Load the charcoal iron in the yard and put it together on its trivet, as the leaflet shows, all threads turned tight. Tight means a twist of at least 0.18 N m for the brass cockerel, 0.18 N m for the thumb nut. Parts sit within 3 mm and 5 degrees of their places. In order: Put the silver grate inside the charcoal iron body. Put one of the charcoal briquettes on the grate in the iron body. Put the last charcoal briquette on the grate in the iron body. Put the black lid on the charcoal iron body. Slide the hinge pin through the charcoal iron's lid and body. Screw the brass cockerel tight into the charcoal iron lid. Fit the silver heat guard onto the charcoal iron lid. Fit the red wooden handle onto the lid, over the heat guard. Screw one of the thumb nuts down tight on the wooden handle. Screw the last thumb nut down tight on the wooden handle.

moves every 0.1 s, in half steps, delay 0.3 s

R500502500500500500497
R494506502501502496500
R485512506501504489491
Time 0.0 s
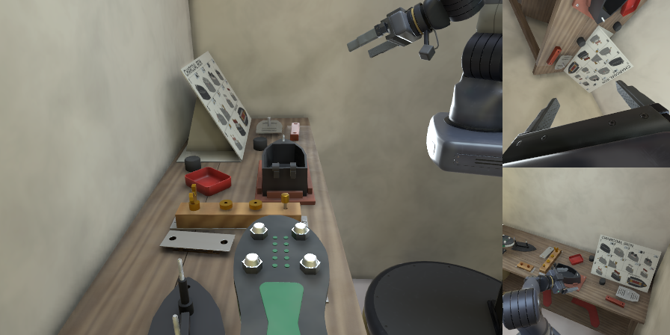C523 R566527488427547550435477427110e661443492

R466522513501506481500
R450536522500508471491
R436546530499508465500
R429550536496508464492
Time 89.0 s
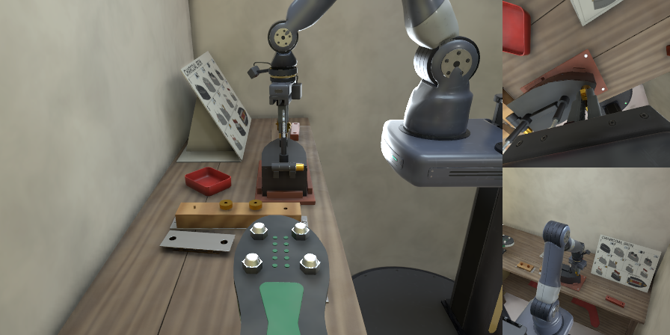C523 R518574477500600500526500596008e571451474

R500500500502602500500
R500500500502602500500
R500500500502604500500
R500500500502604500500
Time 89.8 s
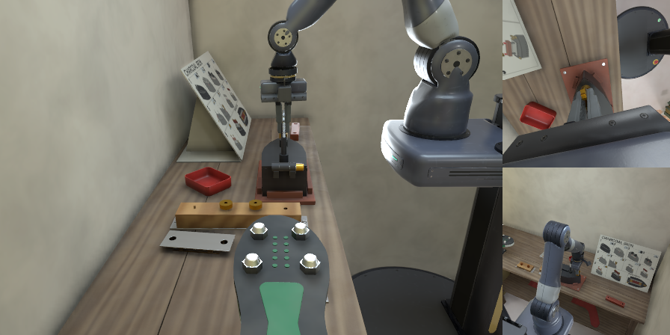C523 R518574477500600499600500492008e571451474

R500500500502604498500
R500502500502602498500
R500502500502580498500
R500500500500538498500
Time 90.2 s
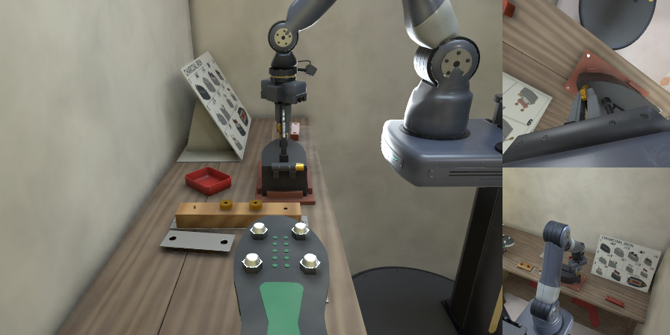C523 R517574477500600499565500424008e571451474

R500500500500510498500
hold
hold
R500500500500500498540
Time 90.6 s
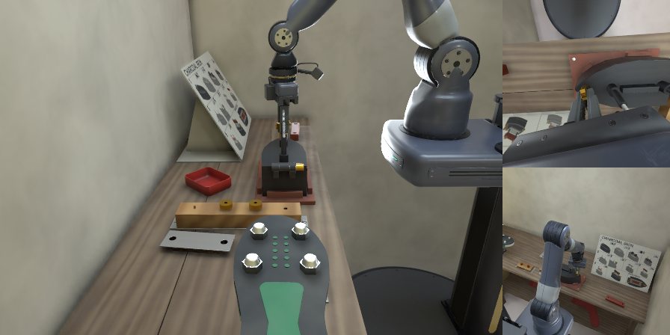C523 R517574477500600500517500401008e571451474

hold
R502502500
hold
hold
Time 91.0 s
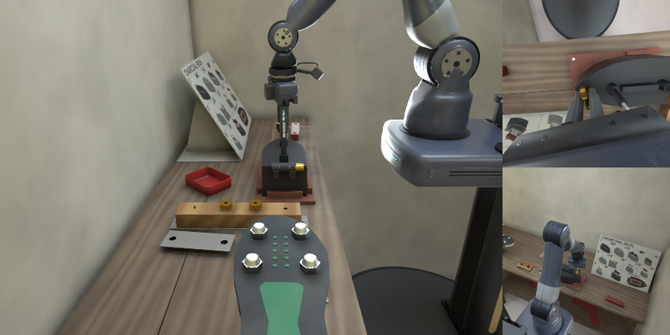C523 R517574477500600500515500401018e571451474

hold
hold
hold
R500502500500474500500
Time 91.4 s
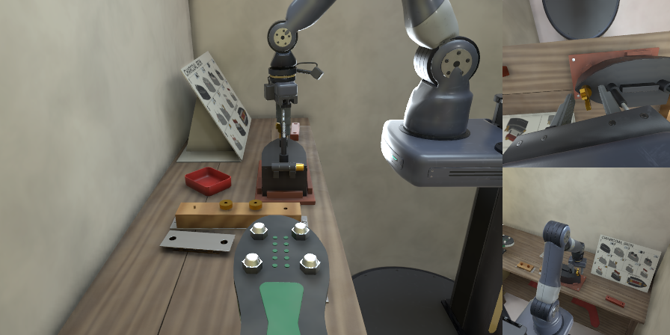C523 R517574477501600500515500401048e571451474

R500502500500430500500
R502502500500400500500
R502502502498392500500
R500502502498388500500
R500502500500388500500
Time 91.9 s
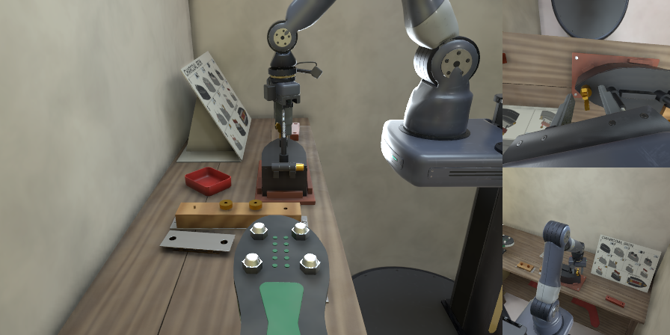C523 R517574476501600500530500405048e571451474

R500502500500388500500
R500502500498390500500
R500502500498388500500
R502500500500390500500
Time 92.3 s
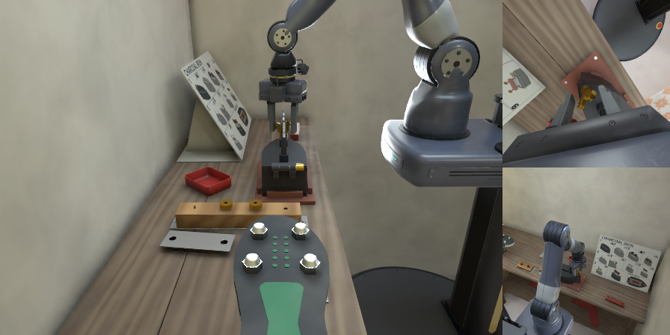C523 R517574477501600500590499457048e571451474

R502500500500390500500
R500502500498390500500
R500502502498390500500
R500502502500388500500
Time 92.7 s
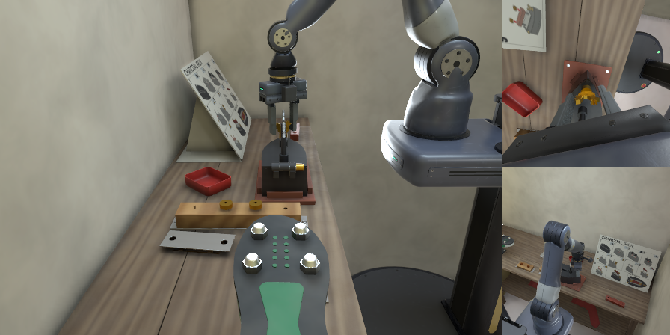C523 R517574477500600500592500538048e571451474

R500502500500390500500
R500502500500390500500
R502502500500390500500
R502502500500388500500
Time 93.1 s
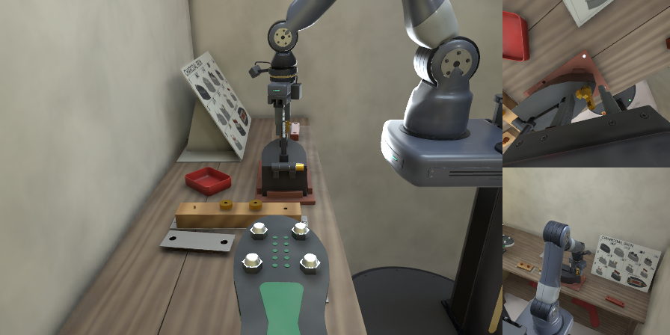C523 R517574477500600500524500597048e571451474

R500502500500388500500
R500502500500390500500
R500502500498388500500
R502502500498390498500
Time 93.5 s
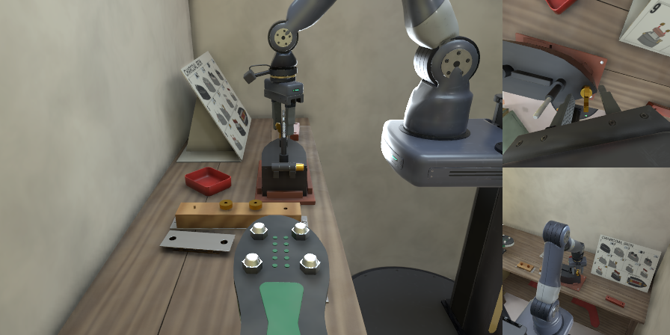C523 R518574477500600500443500583048e571451474

R502502502500390500500
R500502500500388500500
R500500500500390500500
R500502500500390500500
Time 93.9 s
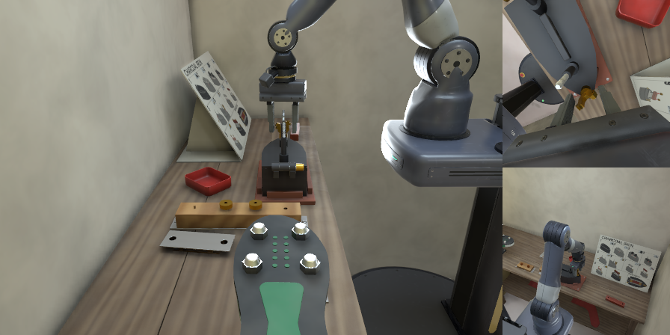C523 R518574477501600499401501514048e571451474

R500502500498390500500
R500502500498390500500
R502502502500414500500
R502502502500458500500
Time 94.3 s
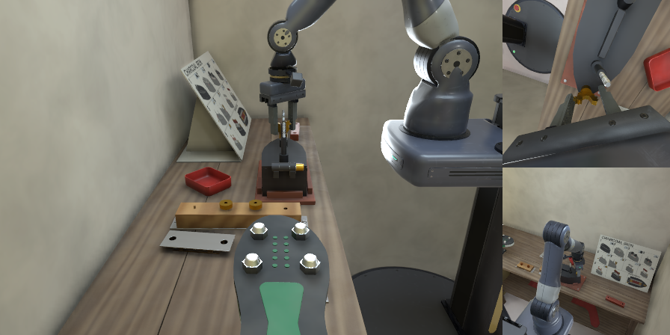C523 R517574477501600500424501435048e571451474

hold
hold
hold
R500502500500500500460
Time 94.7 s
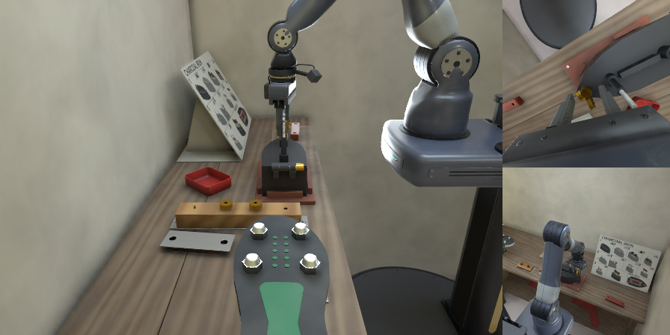C523 R518574477501600500474500403048e571451474

R500502500500500500460
R500502500500500500460
R500500500500500500464
hold
hold
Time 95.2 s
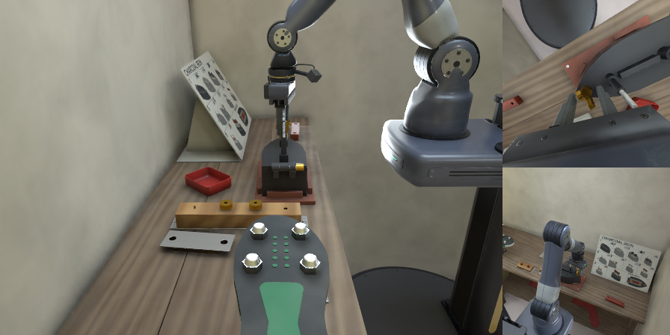C523 R517574477501600500474500403041e571451474

hold
hold
R500502500500526502500
R500502500500570502500
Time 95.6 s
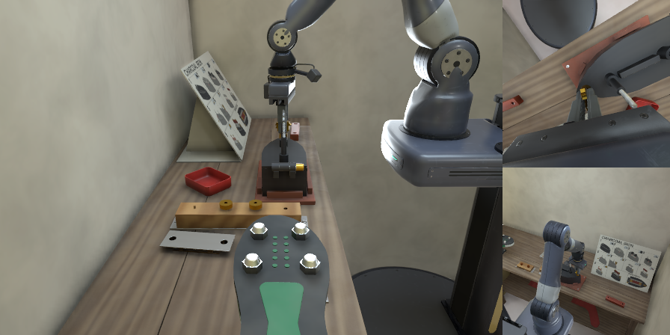C523 R517574477501600500474500403008e571451474

R500502500502600500500
R500502500502608500500
R500502500502612500500
R500502500502612500500
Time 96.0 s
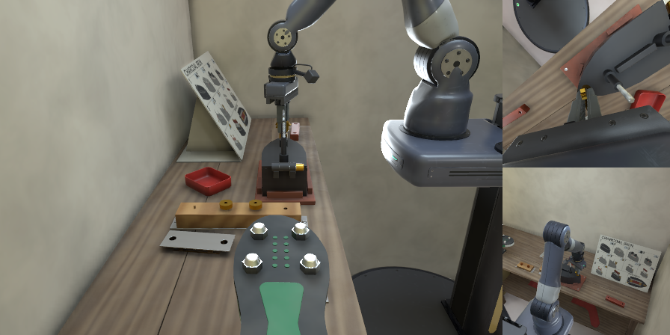C523 R517574477500600500460500408008e571451474

R500502500502612500500
R500502500502610500500
R500502500502612500500
R500502500502612498500
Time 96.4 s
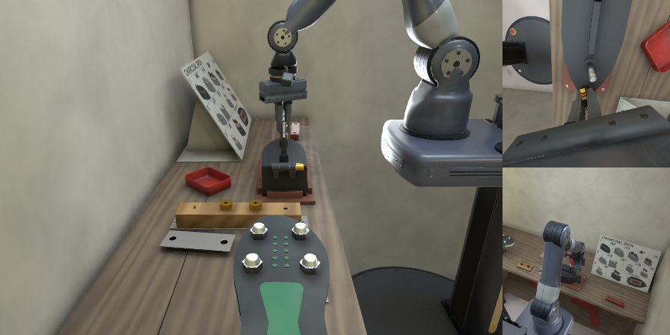C523 R518574477500600499406500467008e571451474

R500502500502612498500
R500502500502610498500
R500502500502612498500
R500502500502610498500
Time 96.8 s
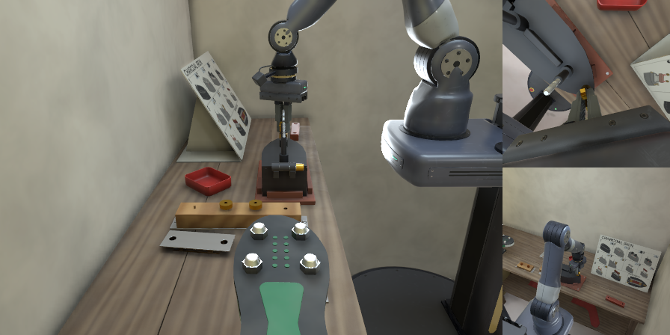C523 R518574477500600499418500557008e572451474

R500502500500612498500
R498502500500610498500
R498502500500612498500
R498502500500610498500
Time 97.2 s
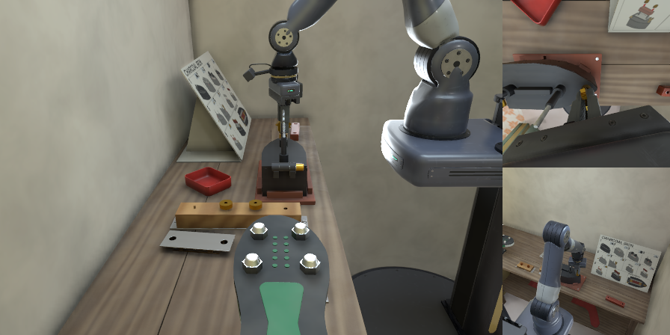C523 R518574477500600500488500599008e572451474

R498502500500610498500
R500502500500610498500
R500502500500612500500
R500502502500612500500
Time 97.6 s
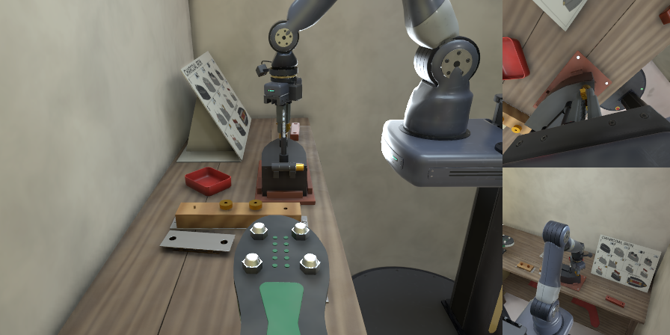C523 R518574477500600500565500576008e571451474

R500502502500612500500
R500502502500610500500
R500502502500612500500
R500502502500612500500
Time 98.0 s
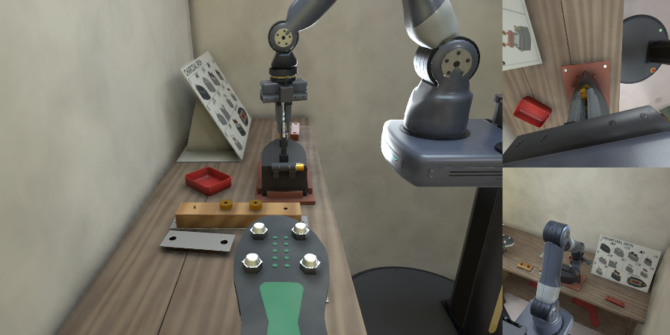C523 R518574476500600500599500513008e571451474

R500502500500612500500
R500502500500612500500
R502502500500586500500
R502502500500540498500
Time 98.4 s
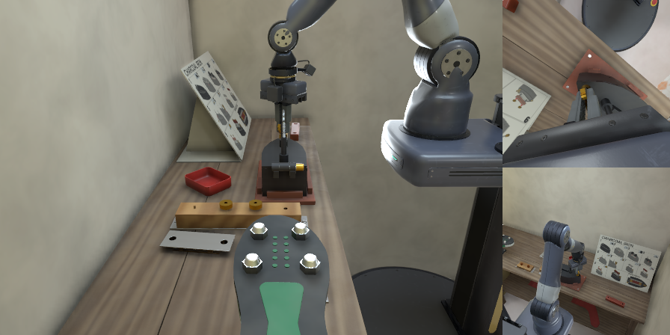C523 R517574476500600500569500428008e571451474

R502502500500510498500
hold
hold
hold
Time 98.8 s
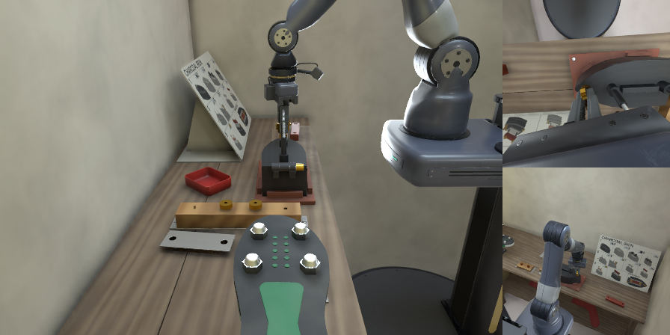C523 R517574477500600500516500401008e571451474

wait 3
R502502500500500498540
hold
R502502500
R500502500500500500500
hold
hold
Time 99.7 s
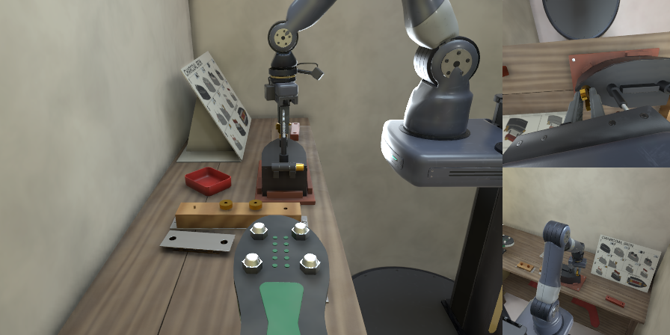C523 R518574477500600500515500401015e571451474

hold
hold
R502502500500476500500
R502502500500430500500
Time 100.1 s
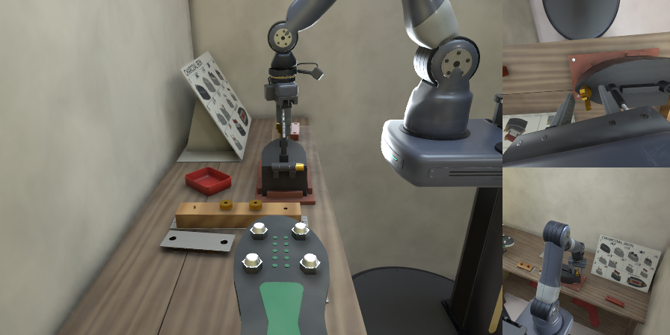C523 R518574476500600500515500401048e571451474

R500502500500400500500
R500502500500392500500
R500502500498390500500
R500502502498388500500
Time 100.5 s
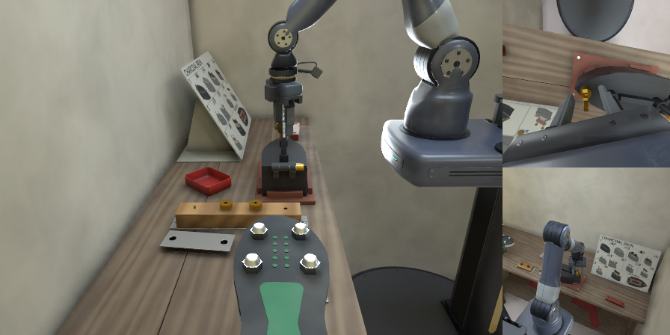C523 R518574476501600500548500412048e571451474

R500502502500390500500
R502502500500390500500
R502502500498390500500
R500502500498390500500
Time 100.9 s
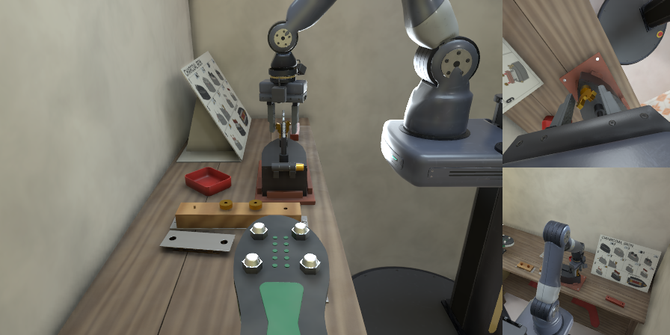C523 R518574477500600500597500477048e571451474

R500502500500390500500
R500500500500388500500
R502500500500388500500
R500502500500390500500
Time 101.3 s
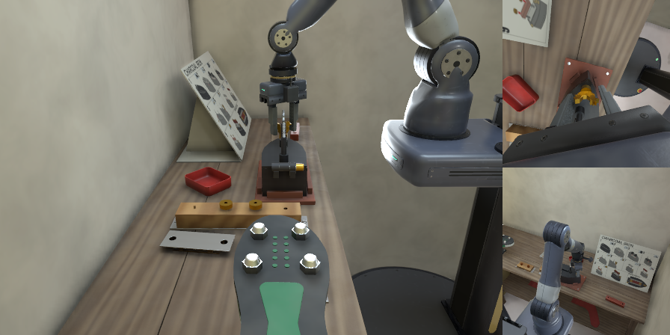C523 R518575476500600500588500547048e571451474

R500502500500390500500
R500502502498390500500
R502502502498388498500
R502502500500388500500
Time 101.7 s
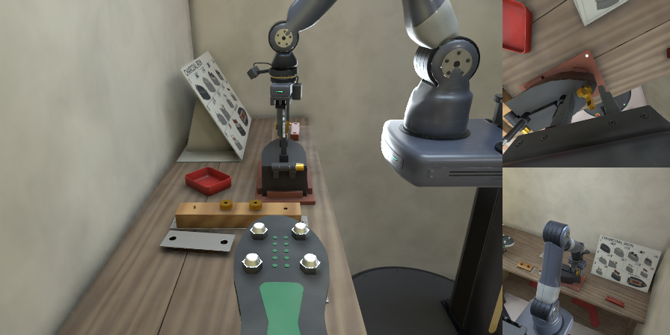C523 R518574476500600500514500599048e571451473

R500502500500390500500
R500502500500388500500
R500502500500390500500
R502502500500390500500
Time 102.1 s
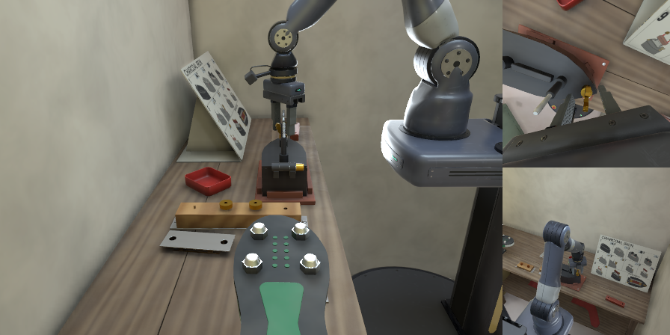C523 R518574476500600500435500576048e571451474

R500502500498390500500
R500502500498388500500
R500502502500390500500
R502502502500390500500
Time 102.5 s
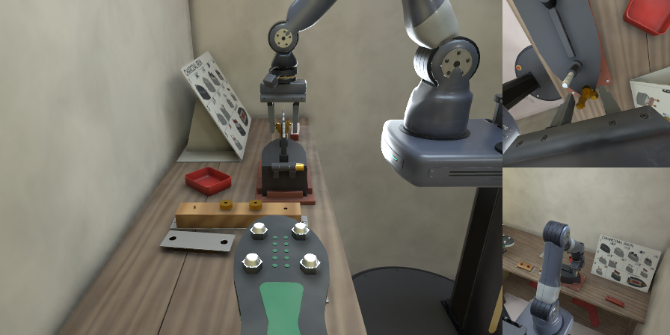C523 R518575476500600500400500503048e571451474

R500502500500390500500
R500500500500390500500
R500500500498414500500
R502502500498458500500
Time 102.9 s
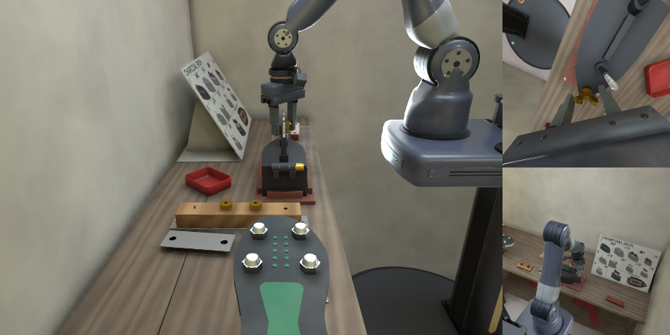C523 R518575477501600500431500428048e571451474

hold
hold
hold
R500502500500502500460
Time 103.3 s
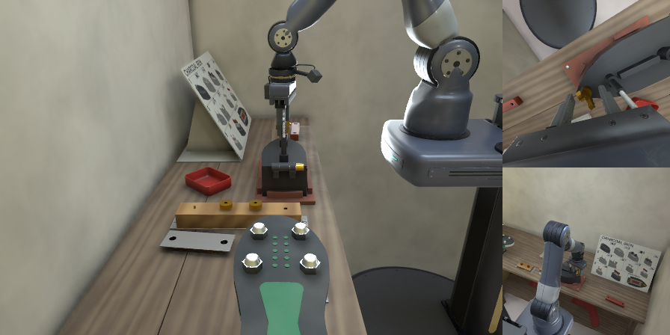C523 R518574476501600500474500403048e571451474

R500502500500500500460
R500502500500500500460
R500502502500500500465
hold
hold
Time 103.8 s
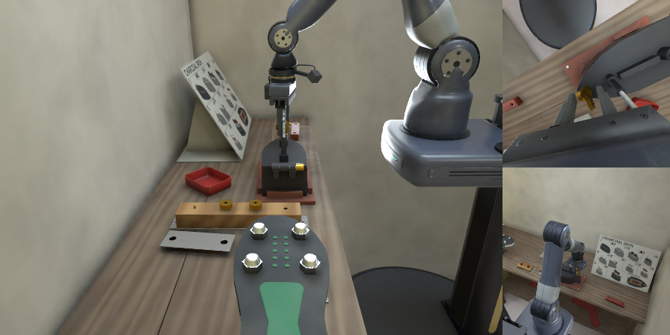C523 R518575476501600500474500404040e571451474

hold
hold
R500500500500526500500
R500500500502570500500
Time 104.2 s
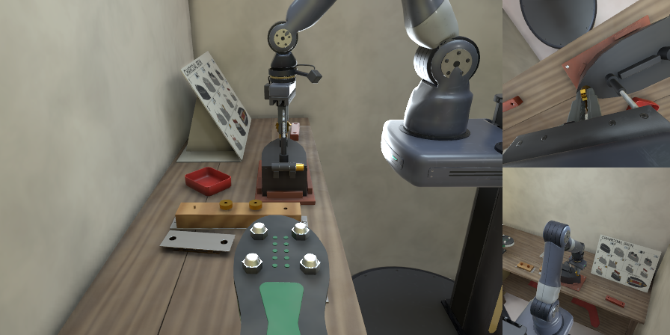C523 R518575477501600500474500403008e571451474

R500500500502600500500
R500500500502608500500
R500500500502612500500
R502500500502610500500
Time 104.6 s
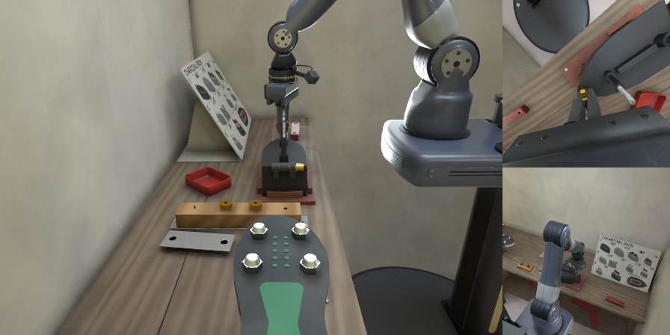C523 R518575477501600500460500408008e571451474

R502500500502610500500
R502500500502610500500
R502502500502610498500
R502502500502612498500
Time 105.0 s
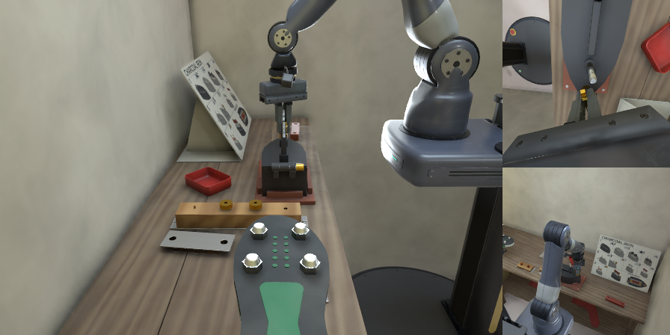C523 R518575477500600499403500477008e571451474

R502502500502610498500
R502500500502612498500
R502500500502612498500
R502500500502610498500
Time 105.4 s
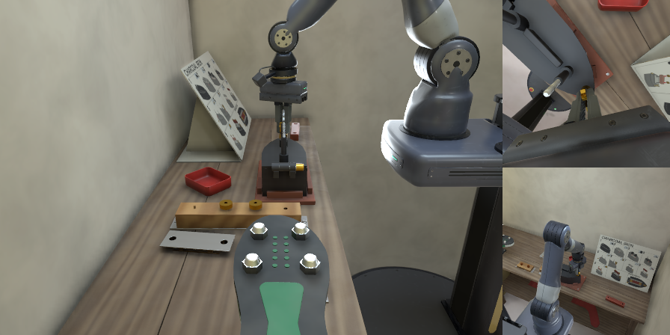C523 R518575477500600499412500547008e571451474

R502502500500610498500
R502502500500610498500
R502502500500612498500
R502500498500612498500
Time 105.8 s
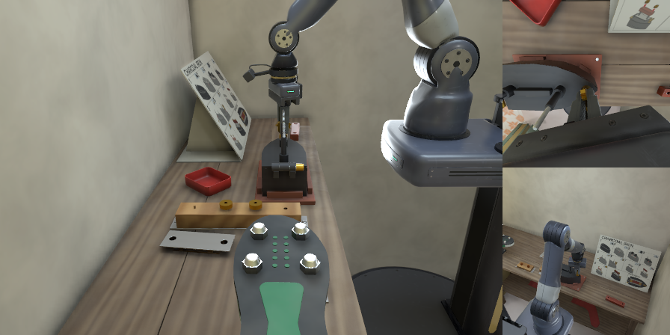C523 R517575477499600500487500599008e571451474

R502500498500610498500
R502500498500610498500
R502502498500610498500
R502502498500610500500
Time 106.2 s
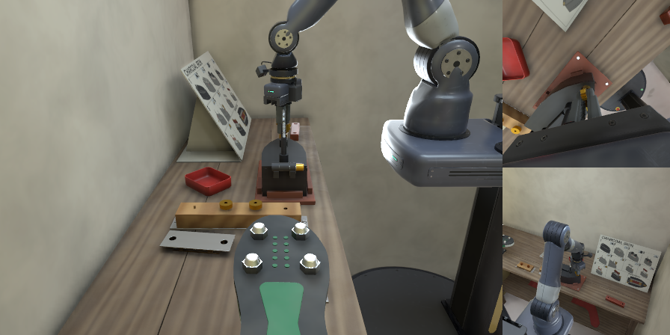C523 R517575477500600500565500576008e571451474

R502502498500612500500
R502502498500612500500
R502502498500612500500
R502502498500610500500
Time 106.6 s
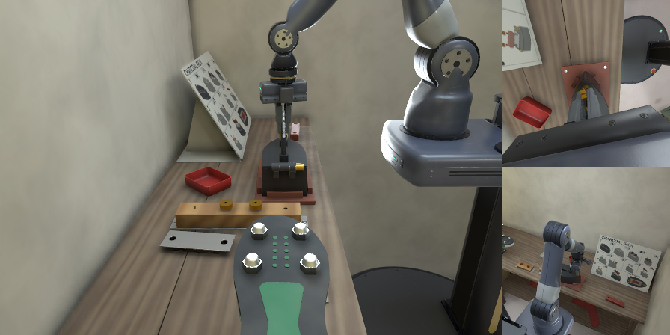C523 R518575477500600500599500513008e571451474

R502502498500612500500
R502502498500612500500
R502502500500586500500
R502500500500542500500
